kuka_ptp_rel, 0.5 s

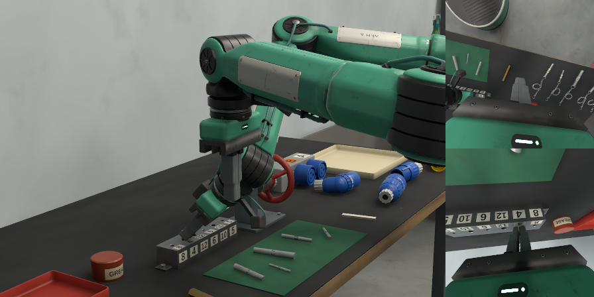R joints 100 12 -126 91 56 -70 118, 700 -83 58, 61 -28 -75, 41 91 0, 4. L joints 98 43 -90 97 -83 95 -156, 610 220 234, 0 -1 -100, 51 86 -1, 0. Torso joints 584. Camera 610 1302 559, 1 -97 -23, -100 -1 -2

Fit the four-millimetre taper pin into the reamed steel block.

R: PTP_REL {A1 -0.03, A2 -0.04, A3 -0.03, A4 -0.01, A5 -0.11, A6 -0.02, A7 0.04}
R: GRIP(13.7)
L: PTP_REL {A1 0.02, A2 0.01, A3 0.01, A4 0.05, A5 0.01, A6 0.01, A7 0.03}
